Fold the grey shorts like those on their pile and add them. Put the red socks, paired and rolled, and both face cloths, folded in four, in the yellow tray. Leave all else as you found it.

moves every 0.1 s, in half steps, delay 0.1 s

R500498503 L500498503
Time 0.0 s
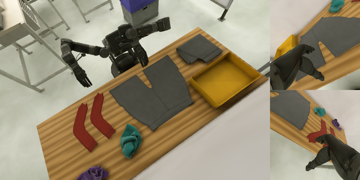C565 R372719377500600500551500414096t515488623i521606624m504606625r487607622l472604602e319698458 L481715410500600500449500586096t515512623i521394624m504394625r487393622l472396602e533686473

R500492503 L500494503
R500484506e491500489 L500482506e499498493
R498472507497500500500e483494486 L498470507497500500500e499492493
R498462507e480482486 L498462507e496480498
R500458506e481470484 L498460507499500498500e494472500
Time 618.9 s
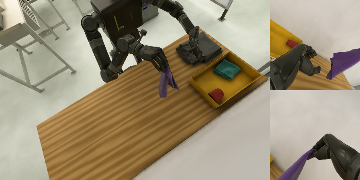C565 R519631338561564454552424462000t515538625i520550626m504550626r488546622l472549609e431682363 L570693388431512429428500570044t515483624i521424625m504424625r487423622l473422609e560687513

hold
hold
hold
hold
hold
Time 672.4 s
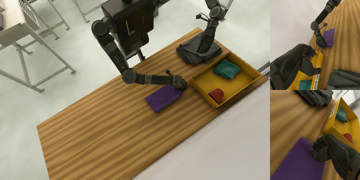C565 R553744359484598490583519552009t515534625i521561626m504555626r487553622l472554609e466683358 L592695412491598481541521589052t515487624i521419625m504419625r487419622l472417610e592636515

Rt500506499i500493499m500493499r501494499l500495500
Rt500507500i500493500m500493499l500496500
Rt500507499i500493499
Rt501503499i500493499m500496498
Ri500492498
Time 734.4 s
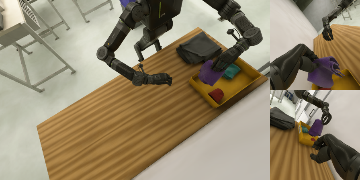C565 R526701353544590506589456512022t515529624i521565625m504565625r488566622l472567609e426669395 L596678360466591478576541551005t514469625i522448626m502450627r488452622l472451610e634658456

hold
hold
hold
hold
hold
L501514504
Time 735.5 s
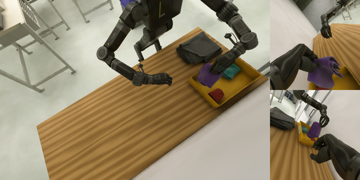C565 R526701353544590506589456512022t515529624i521565625m504565625r488566622l472567609e426669395 L596689360466591478576541551005t514469625i522448626m502450627r488452622l472451610e632663457

L503534503
L503536503
L500536503
L498534501498500501500
L494534500
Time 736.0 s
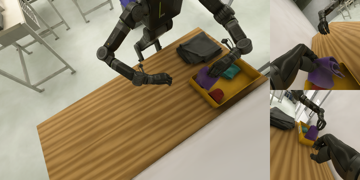C565 R526701353544590506589456512022t515529624i521565625m504565625r488566622l472567609e426669395 L596699360465591477576541551005t514469625i522448626m502450627r488452622l472451610e629668457

L494532500498500501500
L497524500498500501500
L500516503
L504512505498500501500
L506514508497500503500e501504504
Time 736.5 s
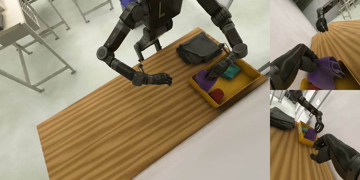C565 R526701353544590506589456512022t515529624i521565625m504565625r488566622l472567609e426669395 L596705359465590476575543550005t514469625i522448626m502450627r488452622l472451610e627671457

L508514509495500504500
L511514509498500504500
L509514508498500504500
L506510508497500503500
L505506506497500503500
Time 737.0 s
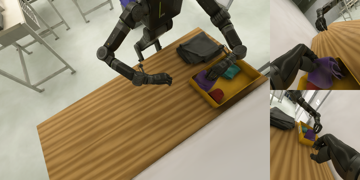C565 R526701353544590506589456512022t515529624i521565625m504565625r488566622l472567609e427669395 L598709361462589474574546549005t514469625i522448626m502449627r488452622l472451610e627673458

hold
L500498503500500500500
L500498503
hold
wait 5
L505508506
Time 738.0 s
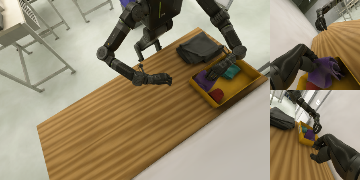C565 R526701353544590506589456512022t515529624i521565625m504565625r488566622l472567609e427669395 L598709361461588474574547549005t514469625i522448626m502449627r488452622l472451610e627674459

L511516509498500501500
L512520511498500504500
L512518511
L512520511
L512518511498500501500
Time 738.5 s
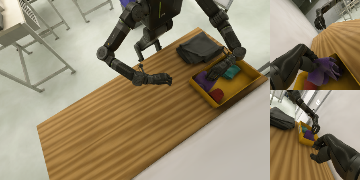C565 R526701353544590506589456512022t515529624i521565625m504565625r488566622l472567609e427669395 L601715363459587473573549548005t514469625i522448626m502449627r488452622l472451610e626676460

L512518511497500503500
L512516511
L512516511
L515516511
L515516511
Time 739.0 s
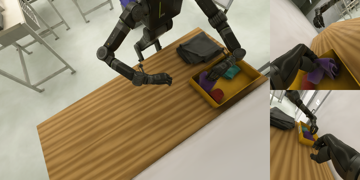C565 R526701353544590506589456512022t515529624i521565625m504565625r488566622l472567609e427669395 L605720365459587472572550548005t514469625i522448626m502449627r488452622l472451610e626678461

L515516511
L513516512
L513516512
L516514513
L516514513
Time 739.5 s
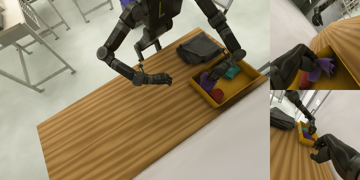C565 R526701353544590506589456512022t515529624i521565625m504565625r488566622l472567609e427669395 L609725368459587472572550548005t514469625i522448626m502449627r488452622l472451610e625679461

L515516511502500499500
L515516511
L513514512
L513512512502500499500
L511508509
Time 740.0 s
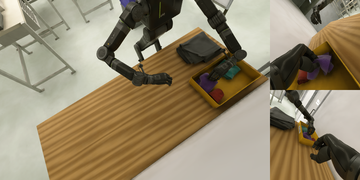C565 R526701353544590506589456512022t515529624i521565625m504565625r488566622l472567609e427669395 L612729370459587473573549548005t514469625i522448626m502449627r488452622l472451610e625679461

hold
hold
hold
L505500506
L511504509500500497500
L515506511
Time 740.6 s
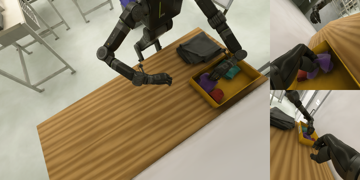C565 R526701353544590506589456512022t515529624i521565625m504565625r488566622l472567609e427669395 L614730371460588474573548548005t514469625i522448626m502449627r488452622l472451610e625679461

L512508511502500499500
L512508511502500499500
L512506511502500496500
L513506510
L513508510502500496500
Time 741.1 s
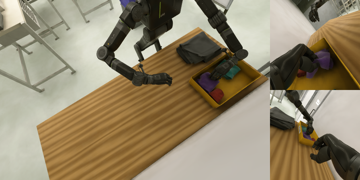C565 R526701353544590506589456512022t515529624i521565625m504565625r488566622l472567609e427669395 L617733374462589475574545549005t514469625i522448626m502449627r488452622l472451610e626679461

L511508509502500496500
L511508509503500495500
L512508511
L512508508502500496500
L508504506
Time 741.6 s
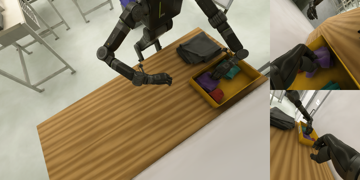C565 R526701353544590506589456512022t515529624i521565625m504565625r488566622l472567609e427669395 L620736376466591477576541550005t514469625i522448626m502450627r488452622l472451610e626678461

L503500503502500499500
hold
hold
L500500503502500499500t504468487m503511494
L501502504502500496500t503476492i499509496m502504496r499494500l499494501
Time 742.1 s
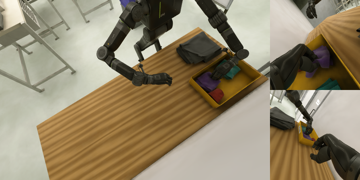C565 R526701353544590506589456512022t515529624i521565625m504565625r488566622l472567609e427669395 L620737376467592478577540551005t514469625i522448626m503449627r488452622l472451610e626678461

L503502503502500496500t502495498i499492500m501489499r499485501l498484501
L504502505502500496500t501508499i499483500m501483499r499478500l500479500
L504498505502500496500t501512500i499481499m501485499r500483500
L505498506502498496500t500513500i499484498m501486499r501492499l501493499
L505496506503500497500t500506500i500493499m501493499r501495499l501494499
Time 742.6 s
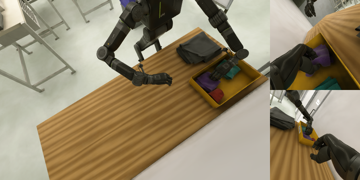C565 R526701353544590506589456512022t515529624i521565625m504565625r488566622l472567609e427669395 L622737377470593480578536552037t515479624i521427625m504429625r487430622l472430610e627678462

L505494506503500497500t500501500i500499500m500497500
L504492505502500496500
L505494506502500496500t500499500e512492508
L506494508502500496500e512492505
L508492506502500496500e510494505
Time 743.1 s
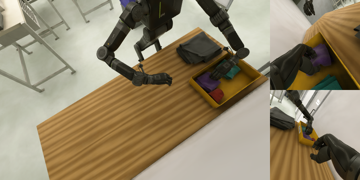C565 R526701353544590506589456512022t515529624i521565625m504565625r488566622l472567609e427669395 L623736378474595482579532552037t515479624i521427625m504428625r487427621l472425609e629676464

L505492506503500497500
L504490505503500497500
L504488505502500496500
L504482505502500496500
L503474503503500495500
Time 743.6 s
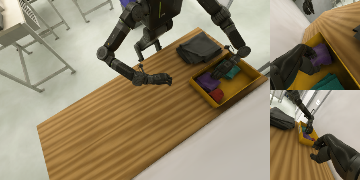C565 R526701353544590506589456512022t515529624i521565625m504565625r488566622l472567609e427669395 L624733378477596485580527553037t515479624i521427625m504428625r487427621l472425609e632675465

L503466503505500493500
L501456504505500490500
L498448501507500489500
L497444500510500487500
L493440498511500485500
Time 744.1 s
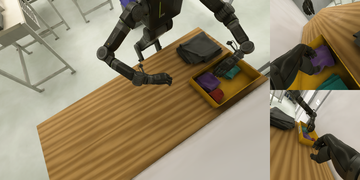C565 R526701353544590506589456512022t515529624i521565625m504565625r488566622l472567609e426669395 L624722378486599491582517554037t515479624i521427625m504428625r487427621l472425609e637670468

L492440497511500485500
L490444495510500487500
L494466500
L498486501500500497500
hold
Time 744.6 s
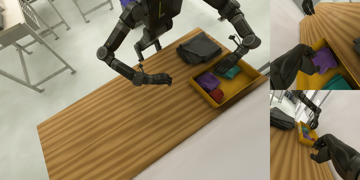C565 R526701353544590506589456512022t515529624i521565625m504565625r488566622l472567609e427669395 L623711378496600497583505555037t515479624i521427625m504428625r487427621l472425609e639663466

hold
L497516505t500498500i500502500m500503500r500502500l500503500e500502500
L495534507t500492500i500508500m500505500r500508500l500505500
L497542508t500490500i500510500m500505500r500504500l500505500
L495542507t500496500i500505500m500505500r500505500l500505500
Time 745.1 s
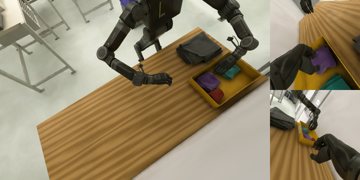C565 R526701353544590506589456512022t515529624i521565625m504565625r488566622l472567609e427669395 L623718378496600497583505555025t515473624i521434625m504432625r487433621l472430609e638665467

L497542505t500497500i500504500m500505500r500504500l500505500
L497542505m500501500l500504500
L497542505t501490498i500506499m500502499
L498540504t499500500i500501500m500501500
L497542505t500494498i500504499m500503499
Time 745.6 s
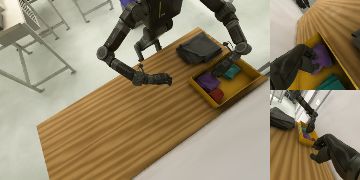C565 R526701353544590506589456512022t515529624i521565625m504565625r488566622l472567609e427669395 L621731379496600497583505555014t515467624i521440625m504436625r488437621l472435609e635671466

L498540504t499503501i500498500m500501500
L500530503500500500500t500498500i500501500
L500518503t501495499i500503500m500501500r500506500l500506500
L500512503t500502501i500498501m500500501r500501500l500501500
L503512503r500499500
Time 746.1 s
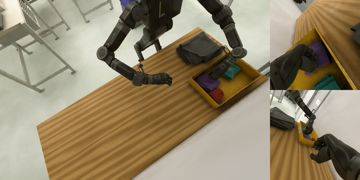C565 R526701353544590506589456512022t515529624i521565625m504565625r488566622l472567609e427669395 L621737379496600497583505555009t516464623i521441625m504438625r487440621l472438609e632674465

L504510505i500496500
L502506506i500497500
L501504504
L503502503
L503502503i501499500m500501499
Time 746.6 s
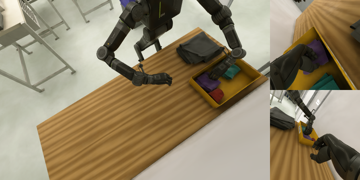C565 R526701353544590506589456512022t515529624i521565625m504565625r488566622l472567609e427669395 L622739380496600497583505555016t515468625i521438625m504437626r487437621l472436609e631675465

hold
hold
Li500499501
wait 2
L501496504
L501490504
L501484504
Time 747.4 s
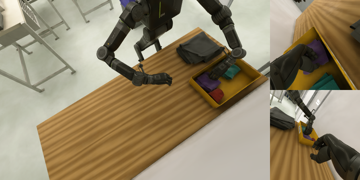C565 R526701353544590506589456512022t515529624i521565625m504565625r488566622l472567609e427669395 L622738380496600497583505555016t515469625i521437626m504437625r487437621l472436609e632674465

L500476503e513486502
L501464502
L500454500i500501500
L498446504502498499500
L498440507503496497500
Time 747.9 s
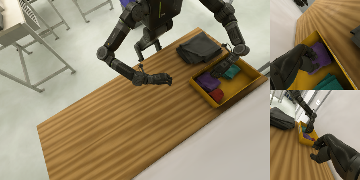C565 R526701353544590506589456512022t515529624i521565625m504565625r488566622l472567609e427669395 L622729380496600498583505556016t515469625i521437626m504438625r487437621l472436609e636670467

L497434508502494496500
L493436514502492496500
L491438518503488497500
L490438522503486497500e528470526
L488442523503488497500
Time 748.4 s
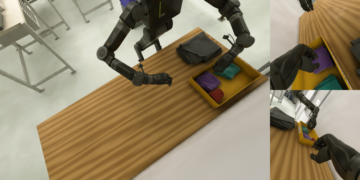C565 R526701353544590506589456512022t515529624i521565625m504565625r488566622l472567609e426669395 L620710384501600500577500564016t515469625i521438626m504438625r487437621l472436609e643663473

L488450523503488497500
L493470516502492499500
hold
hold
hold
